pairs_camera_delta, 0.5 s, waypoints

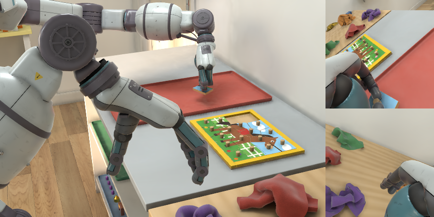R -13 99 740, 4 91 41, 99 1 -13, 119, tips 21 -14 152, 30 130 154, 6 130 155. L 150 -71 1627, 4 93 37, -9 -36 93, 0, tips 24 -43 133, 27 -69 135, 9 -56 79. Base. Camera 654, -4 -91 -41

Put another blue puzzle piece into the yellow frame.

R: position x=+0 y=+0 z=+0 | L: position x=+20 y=+16 z=-39 rotation rx=-2.8 ry=-31.6 rz=-13.3 grip=+1 thumb thumb_x=+1 thumb_y=-9 thumb_z=-4 index index_x=+2 index_y=+9 index_z=-5 middle middle_x=+0 middle_y=+0 middle_z=+0 | base forward=+0 left=+0 turn_left=+0.0
